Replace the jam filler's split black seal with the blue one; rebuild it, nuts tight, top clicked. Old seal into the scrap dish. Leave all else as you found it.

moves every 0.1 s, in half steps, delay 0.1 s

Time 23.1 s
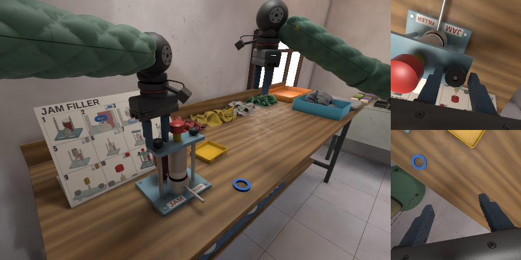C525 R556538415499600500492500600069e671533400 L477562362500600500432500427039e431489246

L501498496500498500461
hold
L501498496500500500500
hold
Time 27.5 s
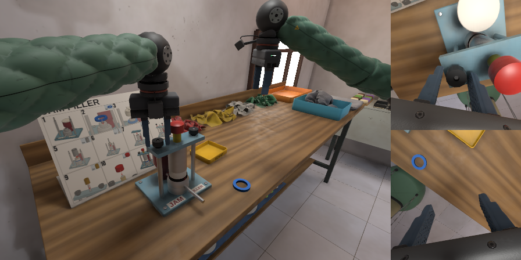C525 R556538415499600500492500600069e671533400 L478562362500600500600500502039e438508242

L500496498500620500500
L501498496500620500500
L501498496500618500500
L498496498500618500500e489466517
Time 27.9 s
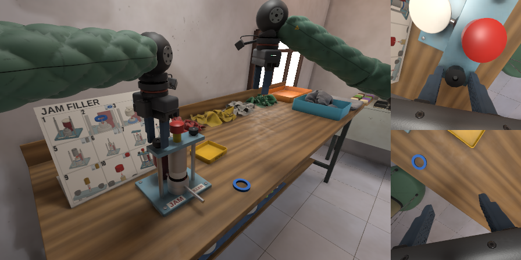C525 R556538415499600500492500600069e671533400 L478562362500600500567500426039e435501243

L498496498500622500500
L501496496500620500500
L503498496500618500500
L500496498500618500500e494470515
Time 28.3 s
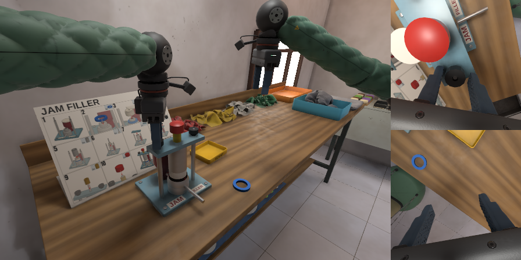C525 R556538415499600500492500600069e671533400 L478562362500600500488500401039e432494245

L500496498500618500500
L501496496500592500500
L501498496500546498500
hold
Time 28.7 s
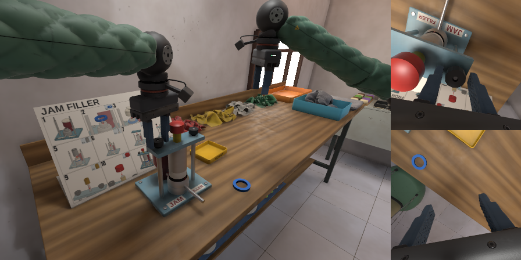C525 R556538415499600500492500600069e671533400 L478562362500600500432500426039e431489246

hold
hold
L500498498500500500461
hold
hold
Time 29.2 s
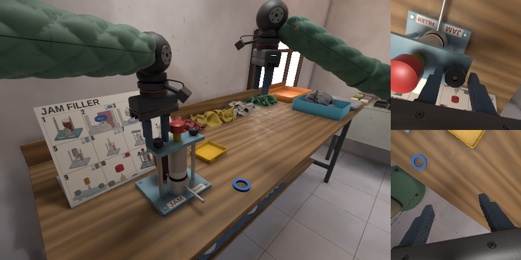C525 R556538415499600500492500600069e671533400 L478562363500600500432500427029e431489246

hold
L499496496500474500500
L499496496500432502500
L499496496500398502500e509524505
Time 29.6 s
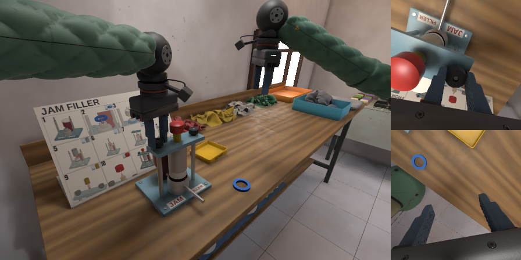C525 R556539415499600500492500600069e671533400 L478562363500600500449500414029e432491245

L499496496500384500500
L499496496500380500500
L499496496500380502500
L499496496500378500500e514534504
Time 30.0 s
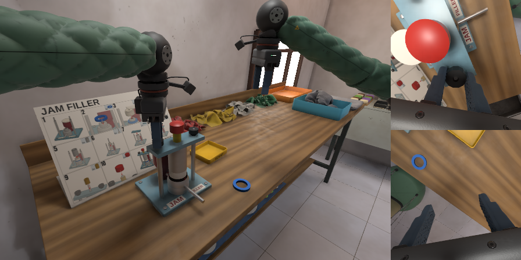C525 R556538415499600500492500600069e671533400 L478562363500600500530500405029e433497244

L499496496500380500500
L499496496500380500500
L499496494500378500500
L499496494500380500500e517536507
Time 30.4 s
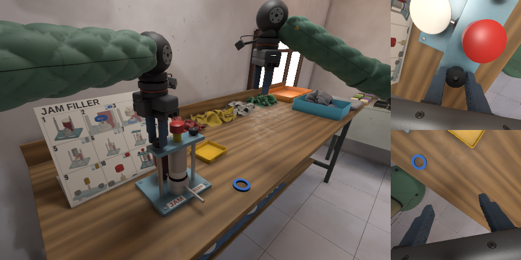C525 R556538415499600500492500600069e671533400 L478562363500600500592500460029e436505242

L501496494500382500500
L501496494500378500500
L501496494500380500500e521538507
L501496494500378500500
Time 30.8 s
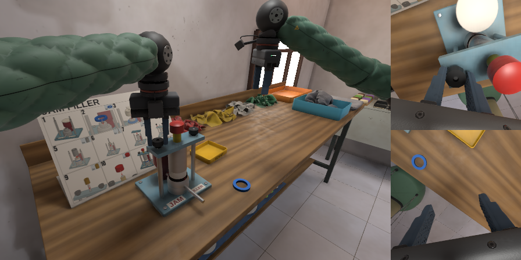C525 R556538415499600500492500600069e671533400 L478562363500600500590500543029e439512242

L501496494500380500500
L501496494500378500500
L501496494500380500500e529546508
L501496494500378500500
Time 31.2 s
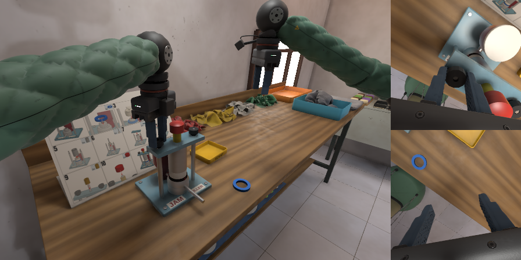C525 R556538415499600500492500600069e671533400 L478562363500600500527500596029e444521241

L501496494500380500500
L501496496500378500500e537550511
L501496496500378500500
L501496496500402500500
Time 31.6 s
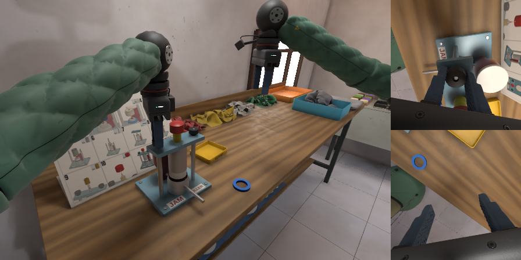C525 R556538415499600500492500600069e671533400 L477562363500600500445500583029e451531241

L501494496500446500500
L501492496500482500500
L501492496500498500500
hold
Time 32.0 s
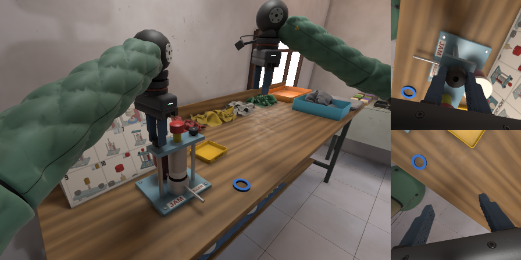C525 R556539415499600500492500600069e671533400 L478561362500600500426500567029e454534241

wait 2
R501496496500500500470 L501488496500518500500e490482511
L501482496500532500500e484474512
L501484496500526500500
L501494496
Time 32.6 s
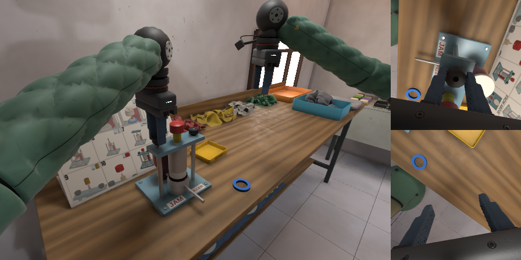C525 R556538415499600500492500600053e671533400 L478559362500600500436500577029e451531241

hold
hold
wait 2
R500498498502500500461 L501496496500500500521
hold
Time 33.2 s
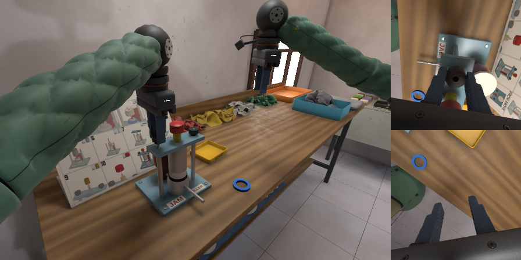C525 R556538415499600500492500600039e671533400 L478559362500600500438500578029e451531241

hold
hold
hold
hold
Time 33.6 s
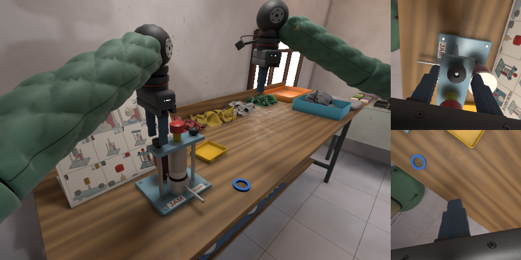C525 R556539415499600500492499600000e672533400 L478559362500600500438500578050e451531241

R495496493500474500500 L498488498
R487496490500430500500 L500468498
R482496487500396500500 L499442494500500500525e478462515
R482496485500386500500 L498420486e456434510
R482494485500384500500 L495404477e441404505
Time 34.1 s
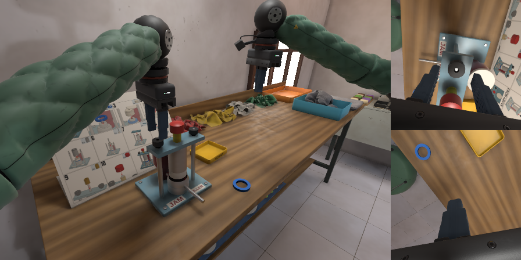C525 R553539413499600500443500582000e672525405 L477551362500600500438500578050e446524242

R482494485500384500500 L498394473e437388503
R482494485500380500500 L498386473e439380501
R482498485498380500500 L500388472e451390501
R480496487498380500500 L502388474e456390498
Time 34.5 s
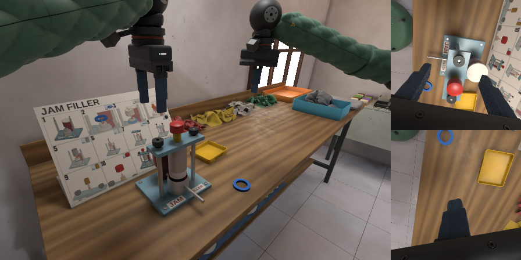C525 R549538411500600500401500512000e670517411 L477530357499600500438500578075e434500241

R482496487500384502500 L500392476e464390501
R482496487500384502500 L499406478e472404500
R482496485500382500500 L501426480e480426497
R482496487500384500500 L500456486e490454501
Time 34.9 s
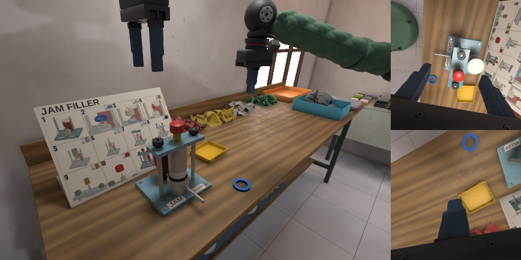C525 R545538409501600499425500434000e667511415 L477510353499600500438500578075e427480239

R480496487500382500500 L499478492
R480496487500382500500
R480496485500382500500
R482496485500380502500
